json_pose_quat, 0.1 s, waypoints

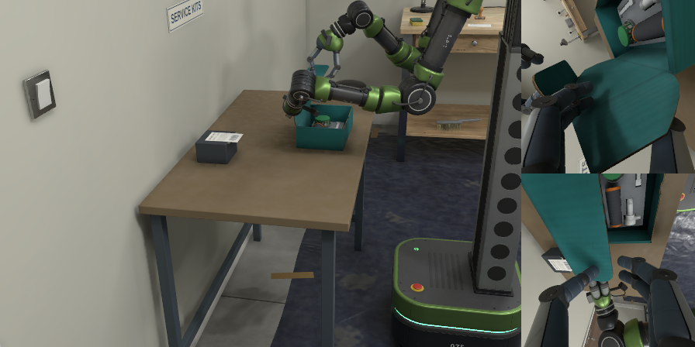R 524 73 1052, 24 27 -93, -97 9 -23, 26, tips 0 -22 145, 12 22 147, -12 22 147. L 592 116 975, 4 -97 -24, 51 23 -83, 42, tips 0 31 145, 12 -29 146, -12 -27 146. Base. Camera 269 1985 1596, 22 -88 -43, -97 -22 -4
{"right": {"position": [0.524, 0.073, 1.052], "rotation": [0.184, -0.673, 0.716, 0.015], "gripper": 0.026, "thumb": [0.000, -0.022, 0.145], "index": [0.012, 0.022, 0.147], "middle": [-0.012, 0.022, 0.147]}, "left": {"position": [0.592, 0.116, 0.975], "rotation": [0.179, 0.196, 0.763, -0.590], "gripper": 0.042, "thumb": [0.000, 0.031, 0.145], "index": [0.012, -0.029, 0.146], "middle": [-0.012, -0.027, 0.146]}, "base": [0.000, 0.000, 0.000]}

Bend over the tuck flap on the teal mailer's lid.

{"right": {"position": [0.561, 0.040, 1.106], "rotation": [0.182, -0.685, 0.705, 0.020], "gripper": 0.014, "thumb": [0.000, -0.013, 0.143], "index": [0.012, 0.014, 0.145], "middle": [-0.012, 0.015, 0.145]}, "left": {"position": [0.593, 0.117, 0.975], "rotation": [0.200, 0.233, 0.751, -0.585], "gripper": 0.038, "thumb": [0.000, 0.029, 0.145], "middle": [-0.012, -0.025, 0.146]}, "base": [-0.001, 0.000, -0.001]}
